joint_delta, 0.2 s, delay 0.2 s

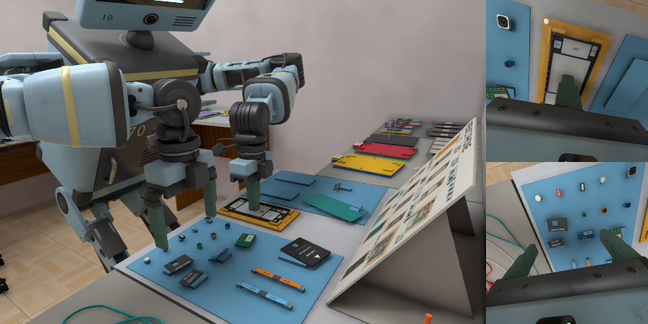R joints 128 49 -96 111 92 -86 62, 488 -225 836, 0 0 -100, -1 100 0, 110. L joints 127 12 -106 97 -88 74 -96, 473 2 772, 1 -1 -100, 0 100 -1, 0. Torso joints 311. Base. Camera 854 -558 1098, -56 77 -31, 82 58 -5

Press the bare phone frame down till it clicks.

R501499501499501499500500 L495498497497500501498501 T499 B500500500
